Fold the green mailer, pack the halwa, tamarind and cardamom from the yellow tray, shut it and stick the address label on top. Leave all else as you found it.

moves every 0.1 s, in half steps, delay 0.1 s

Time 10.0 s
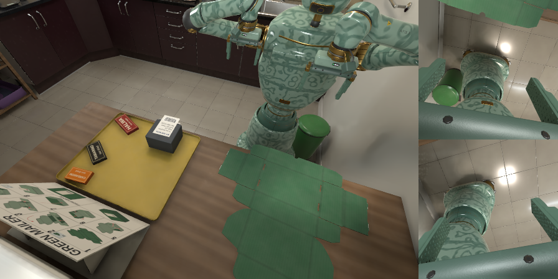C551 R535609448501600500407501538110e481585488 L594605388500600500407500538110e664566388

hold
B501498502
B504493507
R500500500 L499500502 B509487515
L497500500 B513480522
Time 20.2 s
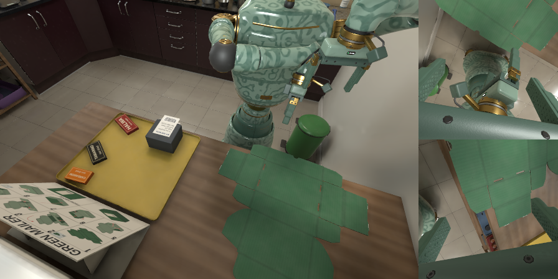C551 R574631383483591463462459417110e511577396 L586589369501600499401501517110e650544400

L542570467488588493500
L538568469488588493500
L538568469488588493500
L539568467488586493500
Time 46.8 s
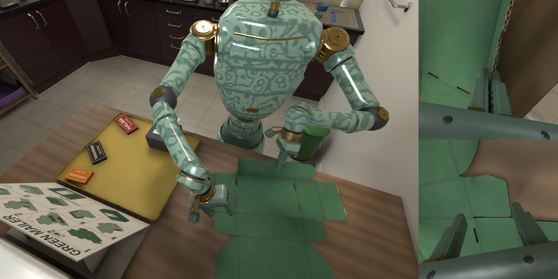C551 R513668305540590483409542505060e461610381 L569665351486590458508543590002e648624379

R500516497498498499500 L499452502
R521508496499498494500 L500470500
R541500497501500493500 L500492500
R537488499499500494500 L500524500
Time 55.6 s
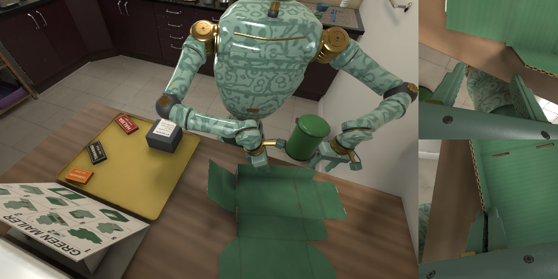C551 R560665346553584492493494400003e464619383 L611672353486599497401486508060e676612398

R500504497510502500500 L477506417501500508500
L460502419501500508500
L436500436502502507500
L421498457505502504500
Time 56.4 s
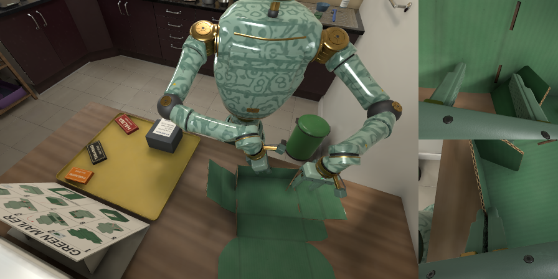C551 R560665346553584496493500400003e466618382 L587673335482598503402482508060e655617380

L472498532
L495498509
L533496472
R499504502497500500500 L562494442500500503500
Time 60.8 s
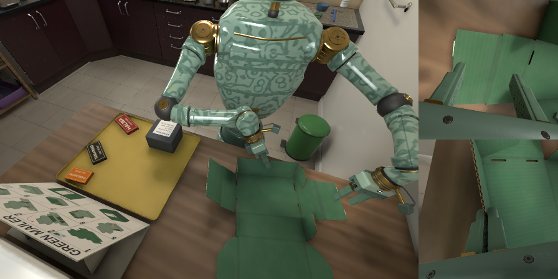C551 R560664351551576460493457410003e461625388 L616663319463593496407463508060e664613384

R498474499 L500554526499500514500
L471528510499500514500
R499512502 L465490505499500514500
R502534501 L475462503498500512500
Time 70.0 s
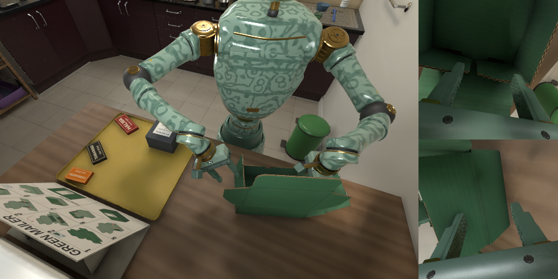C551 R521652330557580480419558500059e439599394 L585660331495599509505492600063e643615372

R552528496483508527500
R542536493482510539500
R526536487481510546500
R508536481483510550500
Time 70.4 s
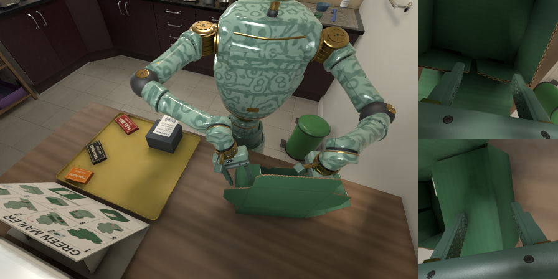C551 R531657329537587467408539500059e448597386 L584660331495599509505492600063e643614372

R492540478486512550500
R487548482487512546500e569494465
R484548485490508535500
R485546490494504523500
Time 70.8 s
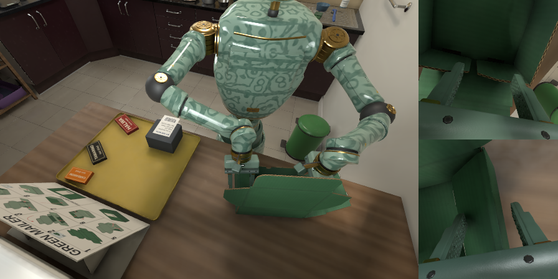C551 R531666326505590456400508504060e462595377 L585660331494599509505491600063e643614372

R490530497498502512500
R496512499
hold
hold
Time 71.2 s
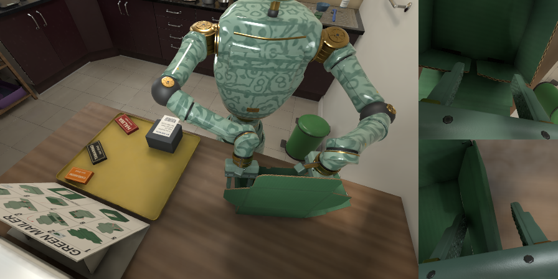C551 R529671325498589455400500506060e467597376 L585660331494599509505491600063e643614372

R496498499500500500460
R490494500500500500460
R491494498500500500460
R491498498500500503474
R496502499
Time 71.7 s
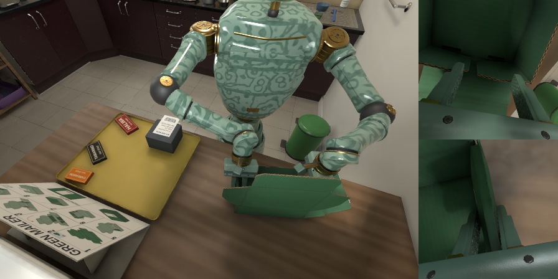C551 R528670325499589455400502506021e465596376 L584660331494599509505491600063e643615372

hold
hold
hold
R501502498500500500500 L515464494489484504496
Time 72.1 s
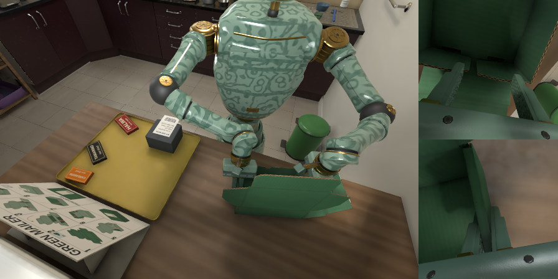C551 R527670325497589455400500506009e465596376 L584660331494599509505491599063e643614372

R500502500 L534420489478464508500
R499502502 L565408486474438513500
L592434487482418516500e594472549
L612464488497406520500e591484563
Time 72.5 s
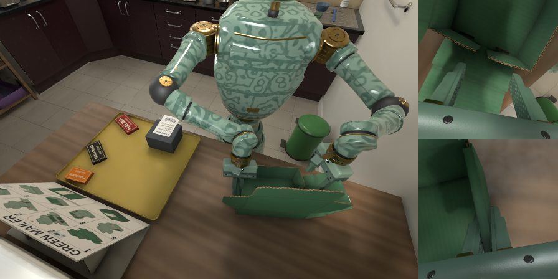C551 R527670325498589455400500506009e465596376 L591648329489599495481503598059e654609375

L620488491510404523500
L613508490519404528500
L603526490523406529500
L588546489526410531500
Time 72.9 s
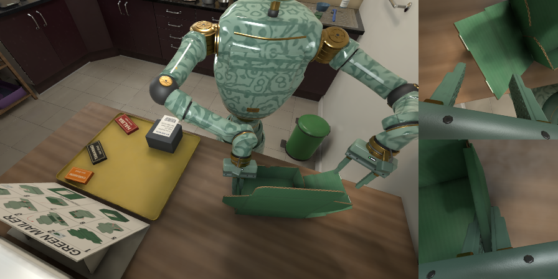C551 R527670325498589455400500506009e465596376 L615645327480597488423492563059e671605388

L573564489526418531500
L535586492519448528500
L493596497510478526500
L455560502506496538500
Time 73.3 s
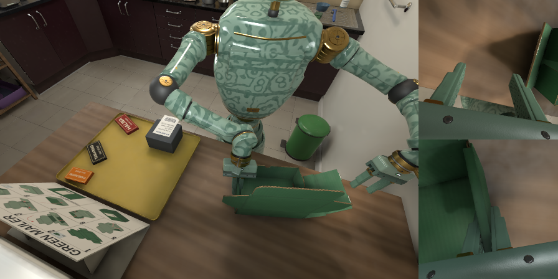C551 R527670325498589455400500506009e465596376 L629658325466593490406467510059e676608397

L433510503504502549500
L426468502502504545500
L425452504501504531500
L424452506
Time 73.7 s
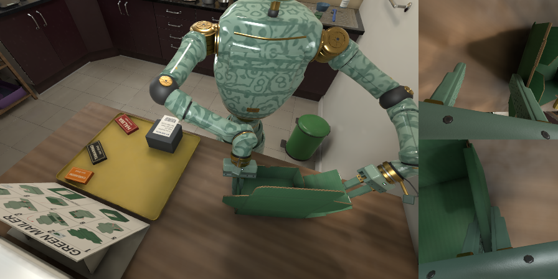C551 R527670325498589455400500506009e465596376 L618663325440580493420440506059e674615397

L424460506498502499500
L424472506498500493500
L425480504495498493500
L429490505491496492500
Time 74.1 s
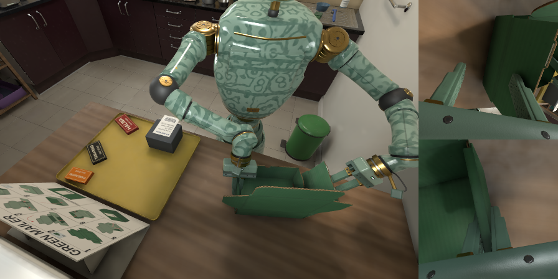C551 R527670325498589455400500506009e465596376 L602655326437578493422438507059e671615393

L432498505488496490500
L438508504486496489500
L443518503484494485500
L453530501480492474500
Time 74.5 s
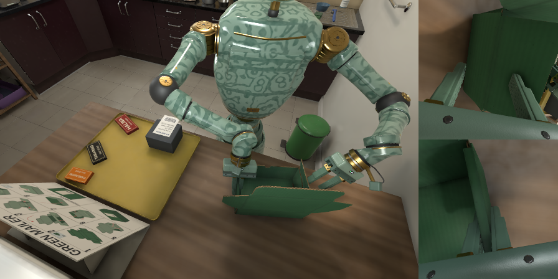C551 R527670325498589455400500506009e465596376 L588654327443581485418444510059e667616389

L464536497476490463500
L479534488478488457500
L492534481481488454500
L505540481482488455500
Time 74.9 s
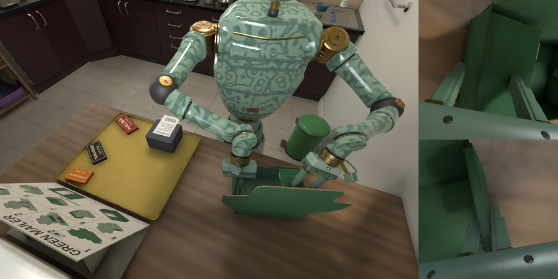C551 R527670325498589455400500506009e465596376 L581660326465588469406467511059e660618384

L514550483483490458500
L516552487488492467500
L515544491493494479500
L511528496
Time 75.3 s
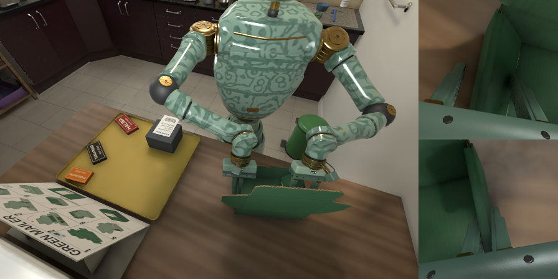C551 R527670325497589455400500507009e465596376 L582669322492590457400495507060e651621379

L506512499498500496500
L503502500
hold
L502500501501500498460
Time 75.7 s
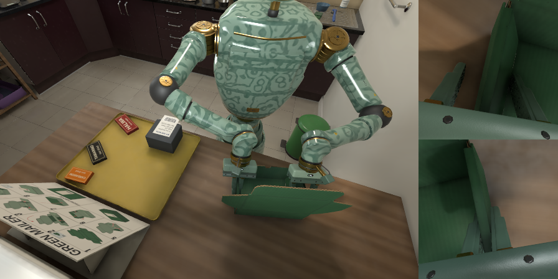C551 R527670325497589455400500506009e465596376 L583672322497589455400499506060e650622379

L504498501501500498460
L508492499500498500460
L511492499500498500478
L507494498
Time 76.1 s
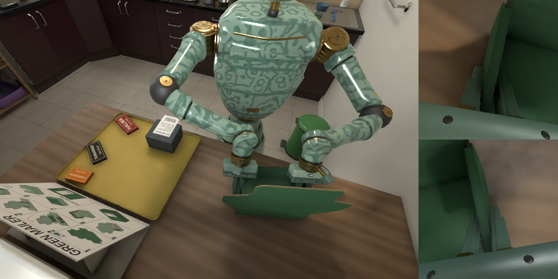C551 R528670325498589455400501506009e465596376 L584672322497590456400499505013e650622379

hold
L501496498499500502500
hold
hold
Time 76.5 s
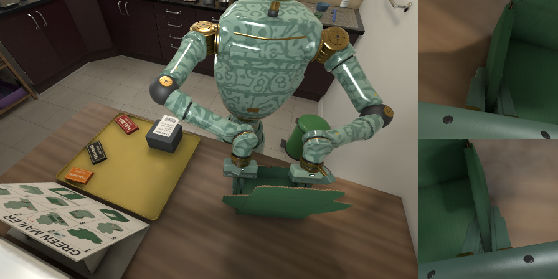C551 R528670325498589455400501506009e465596376 L584672322498590456400501506008e650621379

R496516502502500501507
R496532502
R494554501500500503507 L501496498
R494566501
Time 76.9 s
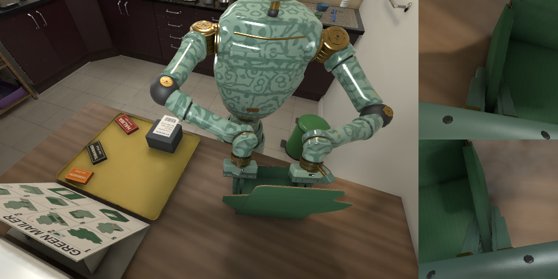C551 R528671325498589455400501506009e466597376 L584672322498590456400501506008e650621379

R494556501502500501507
R493546499
R499502494499500502500 L500502497500500500500
R499500494497500500500
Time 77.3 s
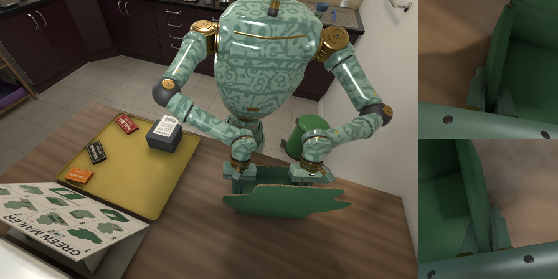C551 R528675325499591459400502506009e466599377 L585672322499590456400501505008e650621379

L500500497
hold
hold
L499510502502500501507
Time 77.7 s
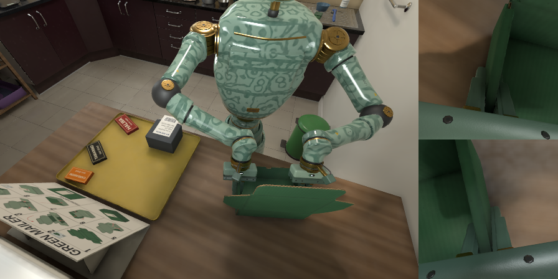C551 R528674325499591459400502506009e466599376 L585672322499590455400501505008e650622379

L499524502500500503500
L497546503
L499566502502500501507
L499556502502500501507
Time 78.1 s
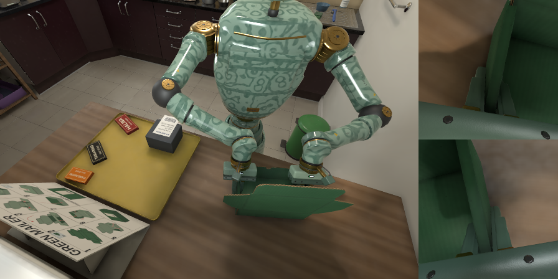C551 R528674325499591458400501506009e467599376 L584675322498589455400501506010e650623380

L500546500
R501502496500500500500 L499502494499500502500
hold
hold
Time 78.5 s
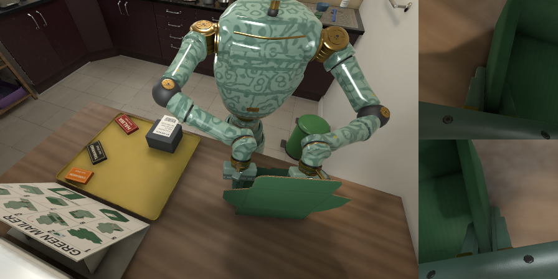C551 R528674325498591458400501507009e467599376 L584676323498592460400500506010e649623379

R500502500
hold
R498516499497500500500
R497540497493500502500 L500504500
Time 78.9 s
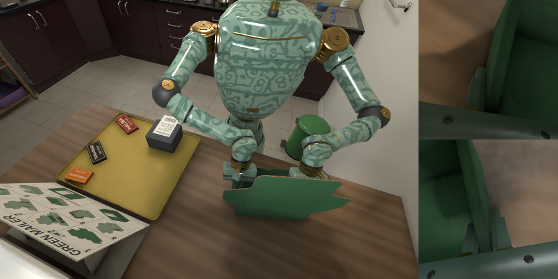C551 R528674325498591459400501507009e467599376 L584676322497591459400500506009e649623379

R497552497493500502500
R496554499493500502500 L500504497497500500500
R499504494500500500500 L499504494500500500500
hold
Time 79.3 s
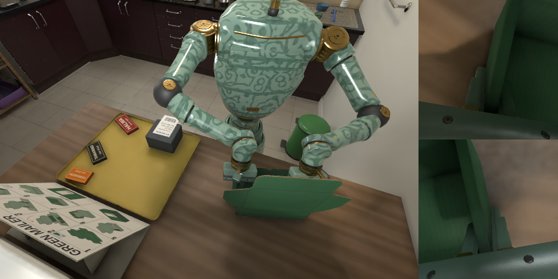C551 R528675325498591459400501506010e467600376 L585676322498591459400500506009e649623379

hold
R500504500
hold
R498502499497500500540 L500502500499500502540
